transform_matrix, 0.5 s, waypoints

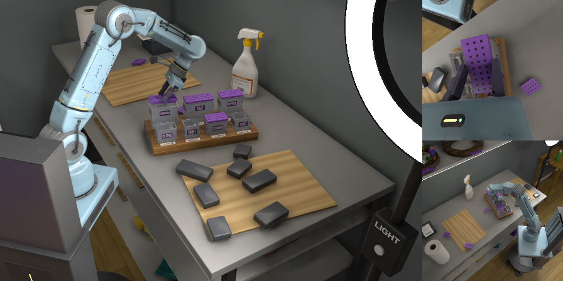R 414 -202 157, -37 49 -79, 86 50 -9, 45. Base. Camera -869 -665 936, 79 17 -59, 23 -97 3
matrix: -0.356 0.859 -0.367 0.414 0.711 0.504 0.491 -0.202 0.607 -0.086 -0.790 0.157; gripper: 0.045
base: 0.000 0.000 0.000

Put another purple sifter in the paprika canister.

matrix: -0.361 0.856 -0.371 0.417 0.708 0.510 0.489 -0.203 0.607 -0.086 -0.790 0.145; gripper: 0.036
